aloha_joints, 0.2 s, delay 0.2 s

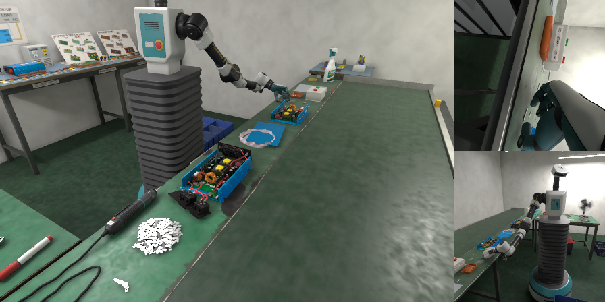R joints 34 19 37 -49 -70 37, 449 -581 6, -58 -55 -60, 69 -73 0, 18, tips 17 23 106, 17 70 108, 6 43 74, -10 41 66, -21 39 59. Torso joints 330. Base. Camera -1232 -890 556, 81 35 -48, 39 -92 0
[0.587, 0.328, 0.640, -0.852, -1.217, 0.646, 0.19, 0.017, 0.023, 0.106, 0.017, 0.070, 0.108, 0.006, 0.043, 0.074, -0.010, 0.041, 0.066, -0.021, 0.039, 0.059, 0.330, 0.000, 0.000, 0.000]

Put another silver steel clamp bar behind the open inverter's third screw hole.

[0.595, 0.326, 0.615, -0.860, -1.205, 0.659, 0.19, 0.017, 0.023, 0.106, 0.016, 0.070, 0.108, 0.006, 0.043, 0.074, -0.010, 0.041, 0.065, -0.021, 0.039, 0.059, 0.330, 0.000, 0.000, 0.000]
